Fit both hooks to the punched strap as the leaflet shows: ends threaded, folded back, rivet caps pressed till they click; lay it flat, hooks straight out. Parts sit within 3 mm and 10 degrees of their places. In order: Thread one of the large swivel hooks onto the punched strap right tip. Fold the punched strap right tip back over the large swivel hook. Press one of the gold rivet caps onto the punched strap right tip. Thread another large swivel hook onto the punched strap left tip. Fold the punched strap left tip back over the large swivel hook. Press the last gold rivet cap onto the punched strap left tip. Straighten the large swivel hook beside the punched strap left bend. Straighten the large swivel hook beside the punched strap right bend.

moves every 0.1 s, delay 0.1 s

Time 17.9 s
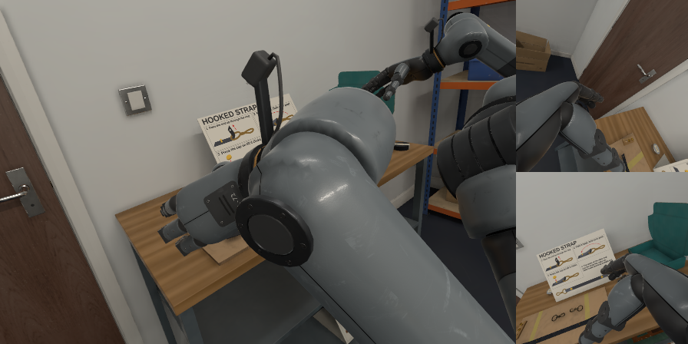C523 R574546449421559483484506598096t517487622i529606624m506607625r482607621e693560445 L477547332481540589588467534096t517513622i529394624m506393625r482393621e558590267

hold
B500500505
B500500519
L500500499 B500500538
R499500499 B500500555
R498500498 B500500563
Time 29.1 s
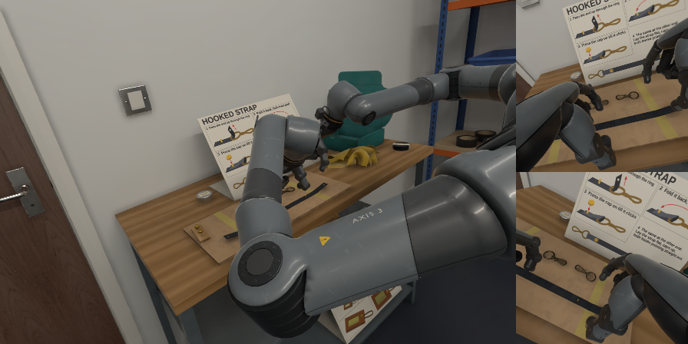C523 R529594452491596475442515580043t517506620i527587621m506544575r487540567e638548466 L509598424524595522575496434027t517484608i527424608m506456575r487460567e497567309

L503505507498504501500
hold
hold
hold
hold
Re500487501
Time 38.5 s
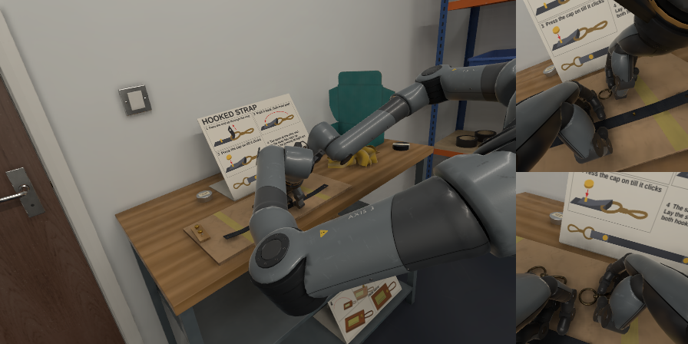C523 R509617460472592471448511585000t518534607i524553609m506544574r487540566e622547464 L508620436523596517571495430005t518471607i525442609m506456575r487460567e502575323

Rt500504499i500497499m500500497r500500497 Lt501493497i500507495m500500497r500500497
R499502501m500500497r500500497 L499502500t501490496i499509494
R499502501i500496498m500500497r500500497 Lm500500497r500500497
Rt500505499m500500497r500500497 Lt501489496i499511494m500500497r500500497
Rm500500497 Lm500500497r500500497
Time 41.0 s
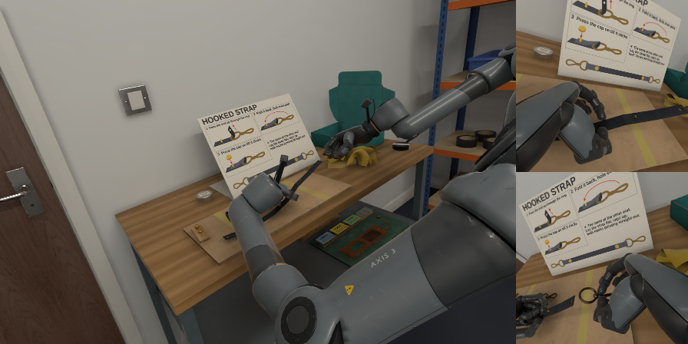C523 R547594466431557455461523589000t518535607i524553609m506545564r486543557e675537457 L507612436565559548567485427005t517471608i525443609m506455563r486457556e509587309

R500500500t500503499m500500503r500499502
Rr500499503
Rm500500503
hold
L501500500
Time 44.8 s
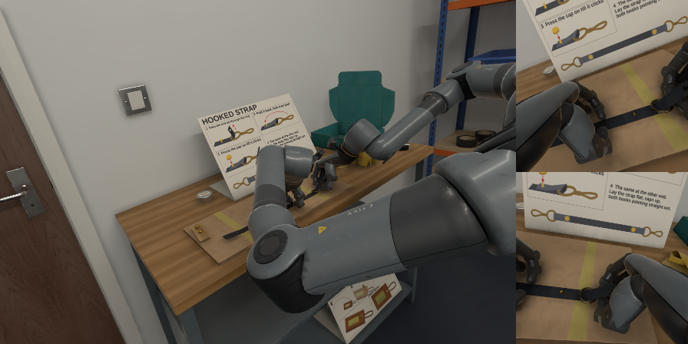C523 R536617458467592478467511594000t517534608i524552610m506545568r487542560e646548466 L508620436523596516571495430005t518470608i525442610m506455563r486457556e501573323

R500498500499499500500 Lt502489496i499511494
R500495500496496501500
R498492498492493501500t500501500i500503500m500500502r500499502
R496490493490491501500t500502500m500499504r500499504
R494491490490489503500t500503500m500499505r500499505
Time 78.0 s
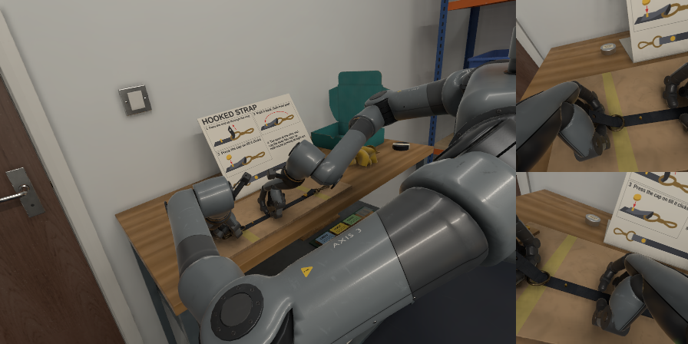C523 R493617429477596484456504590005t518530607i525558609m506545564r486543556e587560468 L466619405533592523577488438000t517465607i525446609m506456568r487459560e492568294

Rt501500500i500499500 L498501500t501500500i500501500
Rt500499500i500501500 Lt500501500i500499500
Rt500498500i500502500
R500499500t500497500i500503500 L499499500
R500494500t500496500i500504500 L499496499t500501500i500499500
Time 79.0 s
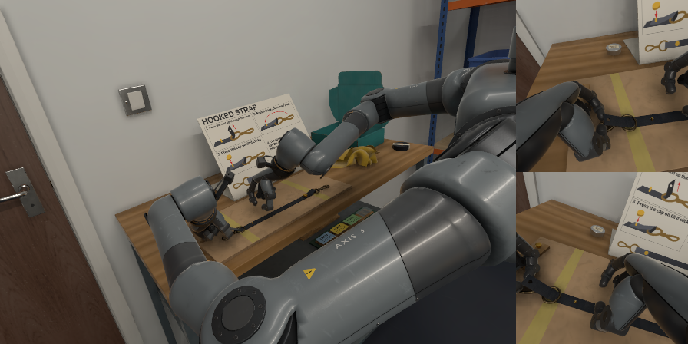C523 R485608427477596482453505588013t518526608i526567609m506544570r487542562e584558467 L460616400542588523574481436000t518465607i525443609m506457571r487460563e492568293

R457488490499496501500r500499504e471491480 L482493481500502493500
R456493489498496502500m500500502 L489496489500501495500
R456497489498495502500 Lm500500501r500500501
R456502490499495502500
R456506490499496502500
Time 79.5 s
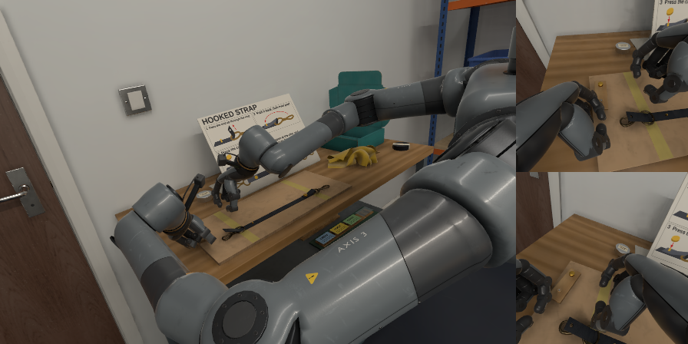C523 R461604421477595477446507584013t518526607i526567609m506544574r487540566e568555455 L453613393551583523571474435000t518464607i525443609m506457574r487460566e493567292

R462509491499496502500
R472509493499497502500
R484506496
R494503499
hold
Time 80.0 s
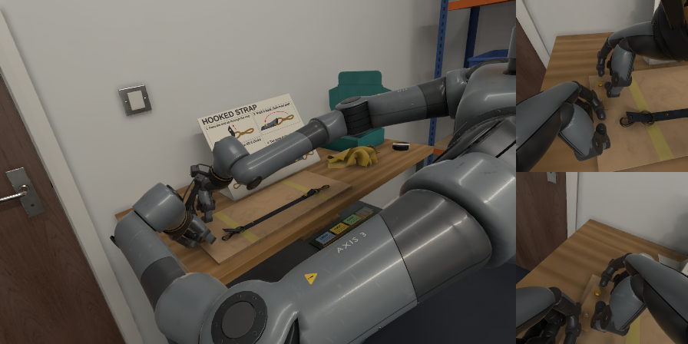C523 R446607417477594475442508581013t518526607i526567609m506544575r487540566e558556441 L453613393551583523571474435000t518464607i525443609m506457575r487460567e493567292

hold
hold
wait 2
R500500501
hold
hold
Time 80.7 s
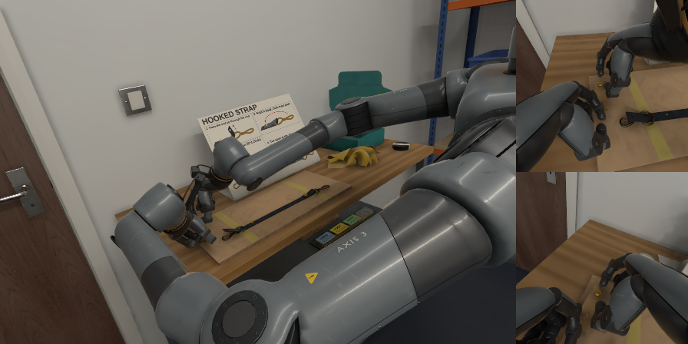C523 R446608418476594475442507581013t518526607i526567609m506544575r487540566e558556441 L453613393551583523571474435000t518464607i525443609m506457575r487460567e493567292

hold
R495506503
R491512505500500501500
R492514506
R495511506
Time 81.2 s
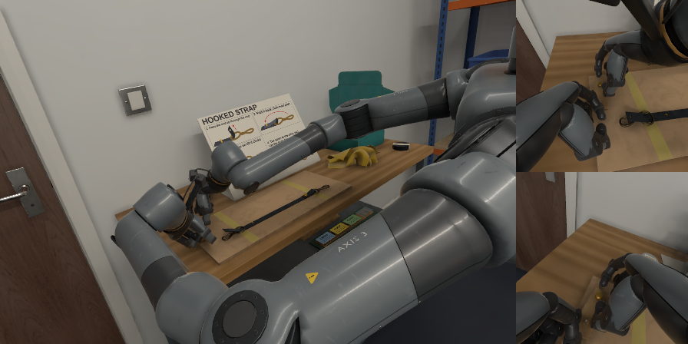C523 R443611419476594475442507581013t518526607i526567609m506544575r487540566e557557438 L453613393551583523571474435000t518464607i525443609m506457575r487460567e493567292

R498507504
R500504501e499498500
hold
hold
hold
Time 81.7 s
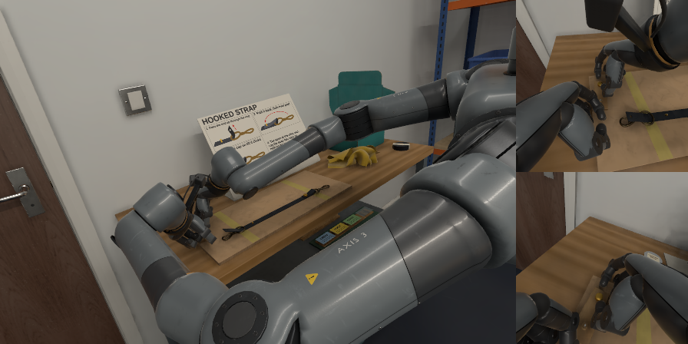C523 R442614421475594475442507581013t518526607i526567609m506544575r487540566e556558437 L453613393551583523571474435000t518464607i525443609m506457575r487460567e493568292

Rt500502500i500497500
Rt500505500i500495500
Ri500495500
Ri500495500
Ri500495500
Rt499501500i499495500
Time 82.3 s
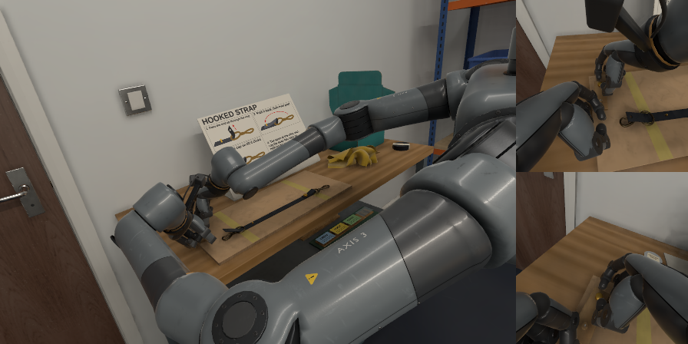C523 R442614421476594475442507581006t518531607i525561609m506544575r487540566e556558437 L453613393551583523571474435000t518464607i525443609m506457575r487460567e493568292

Rt499502500i499495499
Rt500503500i500495499
Rt500504500i499495500
Rt500500499i500499500
Rt501503498i500497498m500500499r500500499
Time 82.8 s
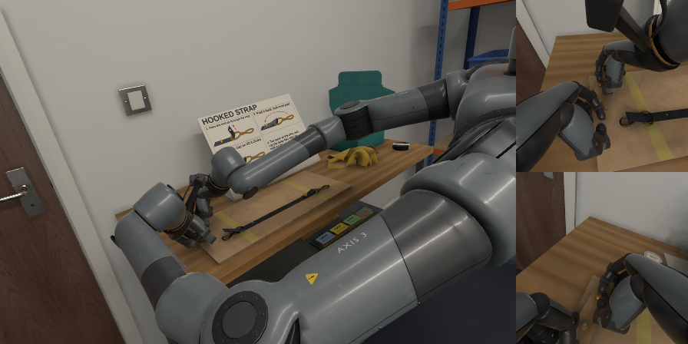C523 R442614421475594475442507581000t517532608i525555609m506544575r487540566e556558437 L453613393551583523571474435000t518464607i525443609m506457575r487460567e493568292

Rt501504498i500496497m500500497r500500497
hold
Rt501506498i500495497m500500497r500500497
Rm500500497r500500497
Rm500500497r500500497
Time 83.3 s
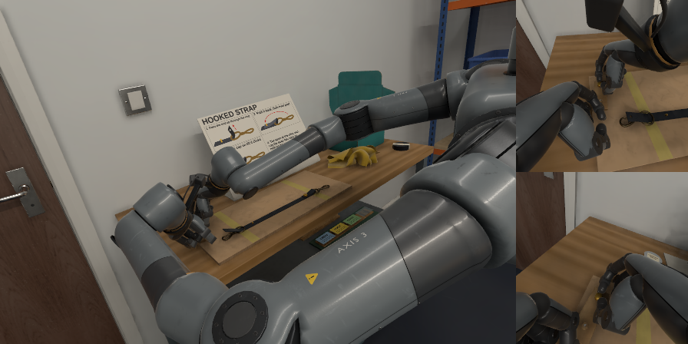C523 R442614421476594475442507581001t517532608i525555609m506544571r487540563e556558437 L453613393551583523571474435000t518464607i525443609m506457575r487460567e493568292

Rm500500497r500500497
R500499500
R502495500m500500497r500501497
R505490500
R516485502m500500497
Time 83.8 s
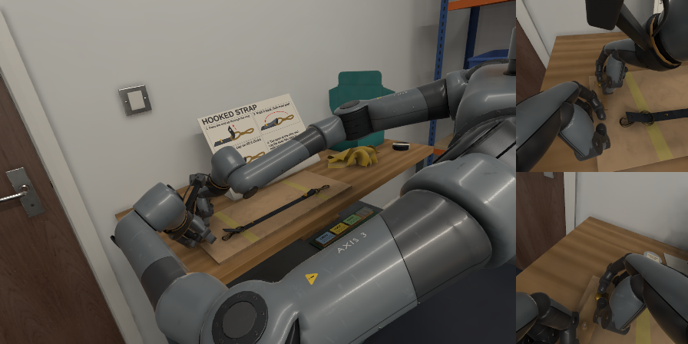C523 R443613421476594475442507581000t517532608i525555609m506544567r487541559e556558438 L453613393551583523571474435000t518464607i525443609m506457575r487460567e493568292

R529483505m500501498r500501499
R539486506
R543489506
R545494506500499499500e531497534
R546498506e532497531
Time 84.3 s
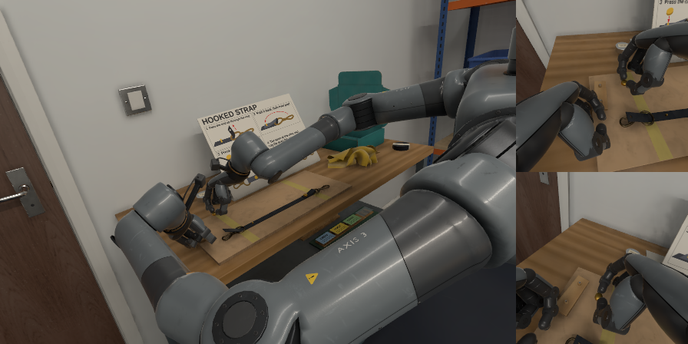C523 R458606422475594475442506581001t517532608i525555609m506545564r487542557e567557454 L453613393551583523571474435000t518464607i525443609m506457575r487460567e493568292

R547503506e532500527 L500500499
R546506506500500499500
R541510506
R534513505
R521515502
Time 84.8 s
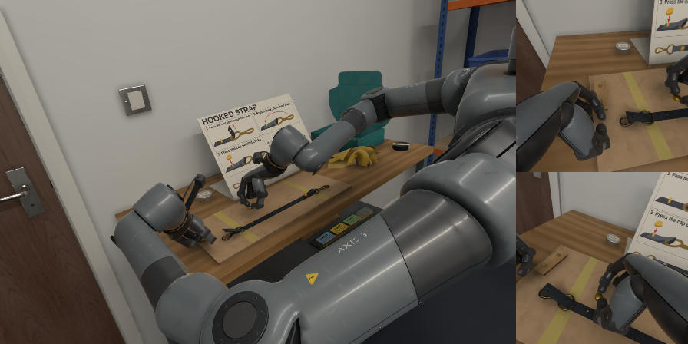C523 R483608425475594475441506581001t517532608i525555609m506545564r487542557e585557468 L453613393551583523571474435000t518464607i525443609m506457575r487460567e493568292

R508515501
R502512500
R500509500
R500504500
hold
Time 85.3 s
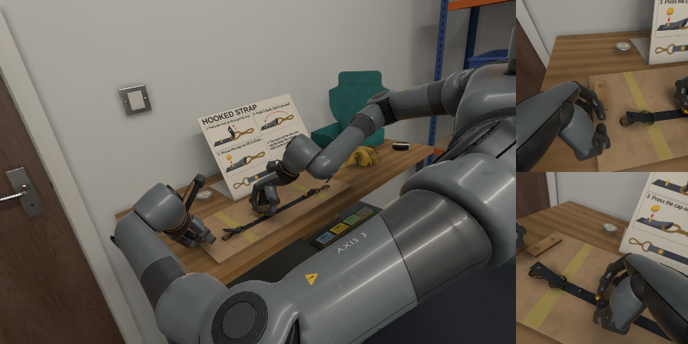C523 R488614426476594475441507581001t517532608i525555609m506545564r487542557e589561469 L453613393551583523571474435000t518464607i525443609m506457575r487460567e493568292

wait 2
R500500500
R500502500
R500504499
R500504499
R500504500e498499499
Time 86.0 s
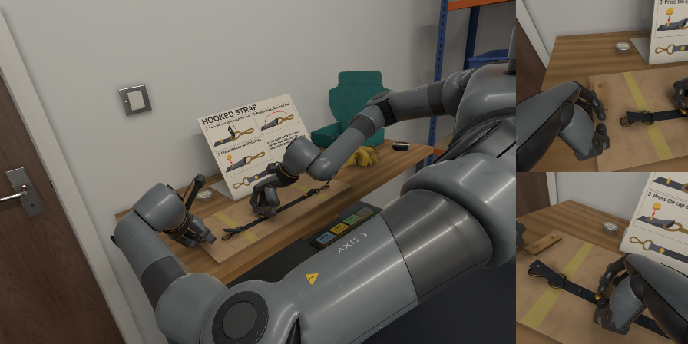C523 R488616426476594475441507581001t517532608i525555609m506545564r487542557e589561469 L453613393551583523571474435000t518464607i525443609m506457575r487460567e493567292

R500505500e498499499
R500504500
R500500500
R500499501
hold
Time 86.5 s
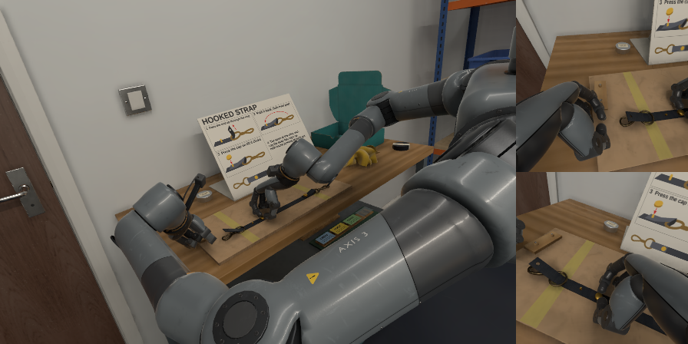C523 R488617426476594475441507581001t517532607i525555609m506545564r487542557e589561469 L453613393550583523571474435000t518464607i525443609m506457575r487460567e493567292

R501500500
hold
hold
R500500500500501500500 L505504504
L511509508
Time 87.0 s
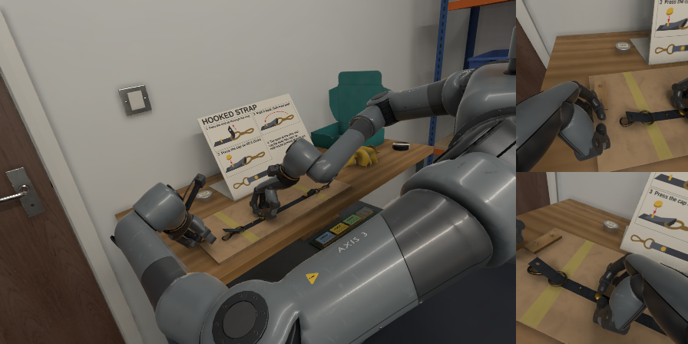C523 R488617426476594475441507581001t517532608i525555609m506545564r487542557e589561469 L453613393551583523571474435000t518464607i525443609m506457575r487460567e493567292

R500501500 L512510508
L511507508
L514503510499501502500
L518501514498501504500
L520499515498502503500
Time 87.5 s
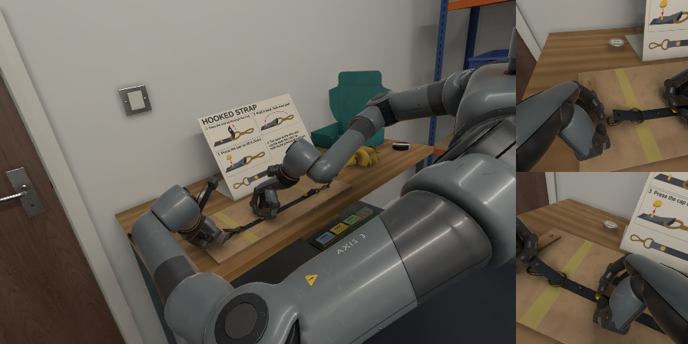C523 R488617426476594475442507581001t517533608i525555609m506545564r487542557e589561469 L460617398550584522571475434000t518464607i525443609m506457575r487460567e493569293

L519498514499504502500
L515495513500505501500
L511494512500505500500
L510496509501507497500
L509497507502509495500
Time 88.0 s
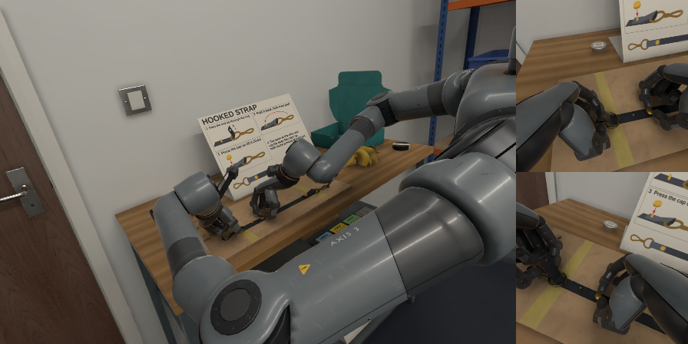C523 R488617426476594475442507581001t517533608i525555609m506545564r487542557e589561469 L468615405548586517567476430000t518464607i525443609m506457575r487460567e491568297

L509499505502509495500
L508500505502507495500
L508502505501504497500
L507504505
L505504504
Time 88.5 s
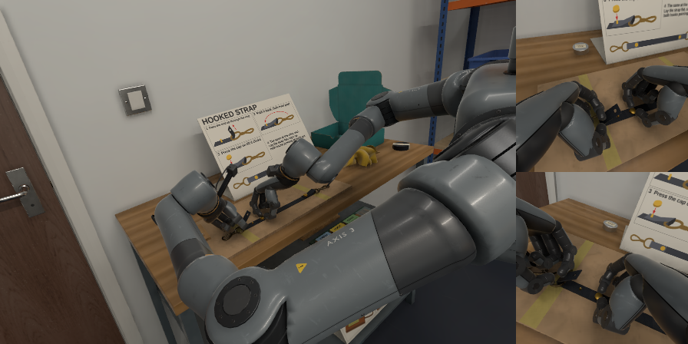C523 R488617426476594475442507581001t517532608i525555609m506545564r487542557e589561469 L473615408557581513555473421000t518464607i525443609m506457575r487460567e491571301

L503504502
L500504500
L499503499
L498502499
L498502499
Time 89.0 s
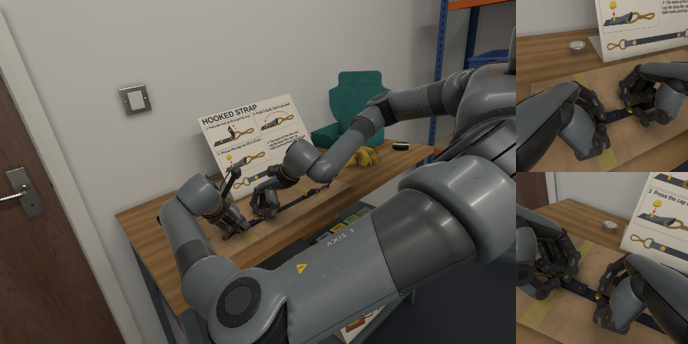C523 R488617426476594475442507581001t517533608i525555609m506545564r487542557e589561469 L475617409557581513555473421000t518464607i525443609m506457575r487460567e492572302

hold
hold
hold
R500497500
R499494499
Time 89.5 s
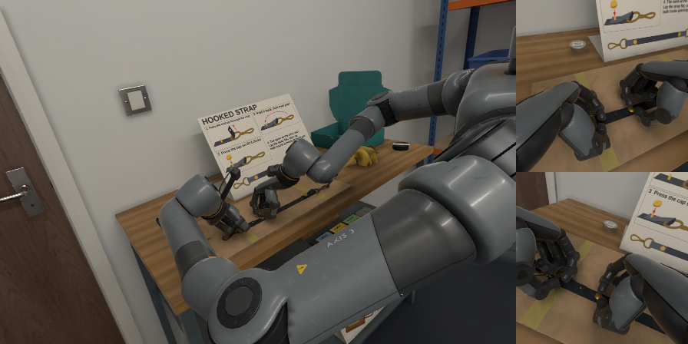C523 R488617426476594475442507581001t517533608i525555609m506545564r487542557e589561469 L474617409557581513555473421000t518464607i525443609m506457575r487460567e492573302

R496490496
R493489493
R492491492 Li500499500
R492494492
R495497496
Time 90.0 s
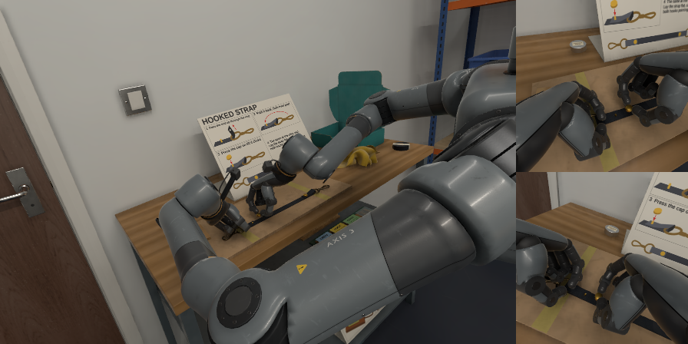C523 R486613423476594475442507581001t517532608i525555609m506545564r487542557e586560468 L474617409557581513555473421000t518464607i525443609m506457575r487460567e492573302

hold
Rt500505498m500500499r500501500
hold
hold
R498503500 Li500499501
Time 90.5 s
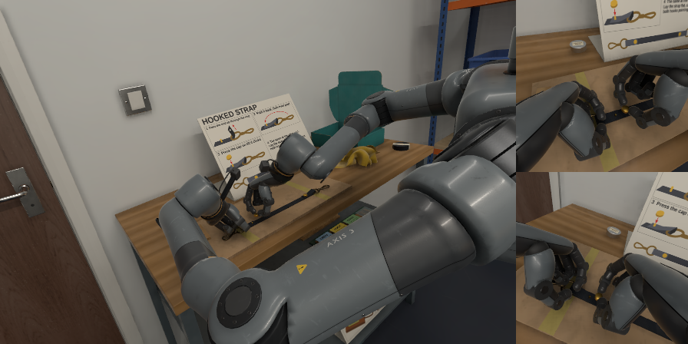C523 R485612422476594475442507581001t517532608i525555609m506545563r486543557e584560467 L474617409557581513555473421000t518464607i525443608m506457575r487460567e492573302

R495506500
R493505498
R493503496
R495503495 Li500500501
R497504498
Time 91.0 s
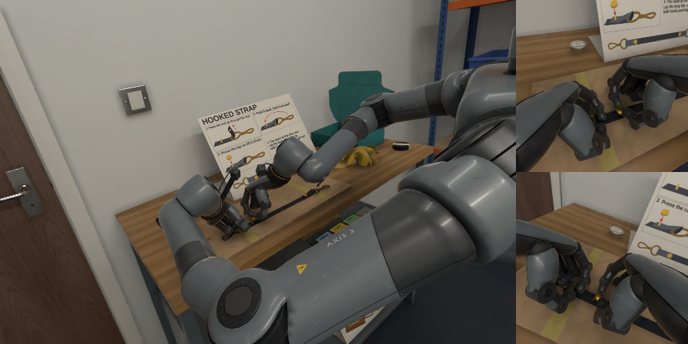C523 R482614421476594475442507581001t517532608i525555609m506545563r486543557e582561465 L474617409557581513555473421000t518464607i525443609m506457575r487460567e492573302

R499504499
R500503500
R500503500
R500502500 Li500499500
hold
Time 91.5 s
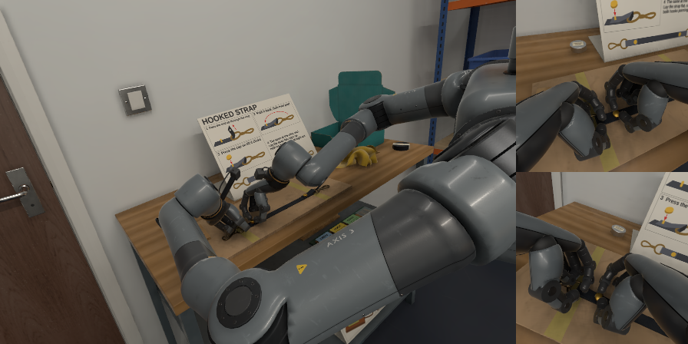C523 R481616421476594475442507581001t517532608i525555609m506545563r486543557e582562464 L474617409557581513555473421000t518464607i525443609m506457575r487460567e492572302

hold
R500503500t501508497i499492496m500500501
R500505500t502512495i499489493
R500507500
R500508500t502513495i499488493
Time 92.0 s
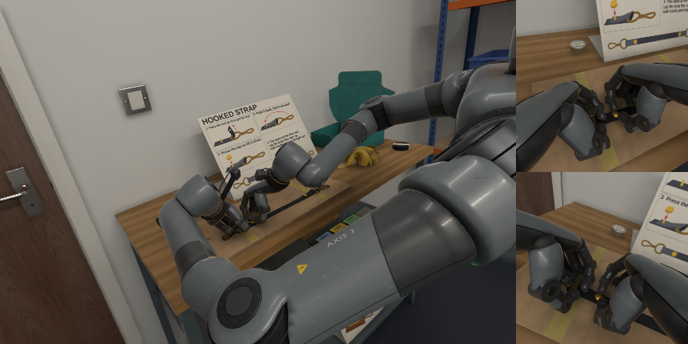C523 R481616421476594475442506581001t517532608i525555609m506545564r486543557e582563464 L474617409557581513555473421000t518464607i525443609m506457575r487460567e492573302

hold
Rm500500499
hold
hold
R500506501t501511495i499489493 Lt500502501i500499500
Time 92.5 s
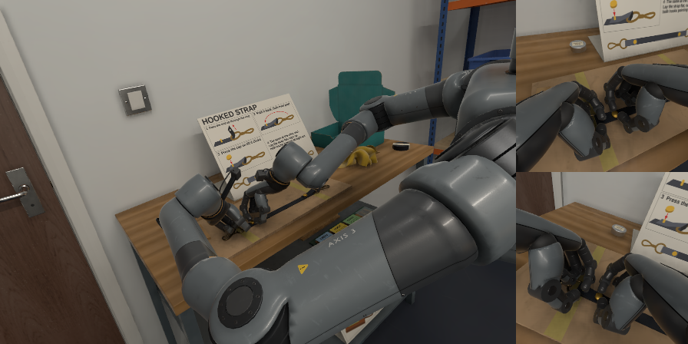C523 R481616421475594475442506581001t517532607i525555609m506545563r486543557e582563464 L475617409557581513555473421000t518464607i525443609m506457575r487460567e492573302

R500504501t501505498i500495497 Lt500507501i501492500
Rt500499500i500501500e499498500 L499499500t500507500i501491499
R500503501 L499497500i501491500
R501498501t500498500i500502500 L500495500
R503492502501501501500t500497500i500503500 L500494500i500500501
R510485506502503505500t500495500i501508500m500499503r500499502 L499492500i500503500
